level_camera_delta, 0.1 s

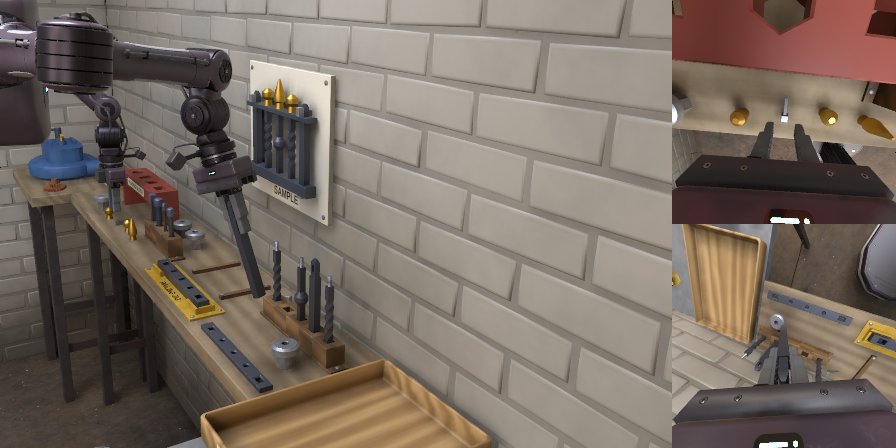R -164 384 1137, 29 95 -13, -75 31 58, 14. L -635 579 1876, -1 100 0, 54 0 -84, 29. Base. Camera 1458, 1 31 95, 100 -3 0

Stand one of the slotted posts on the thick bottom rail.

R472505547497478509487 L500500500 B500500500
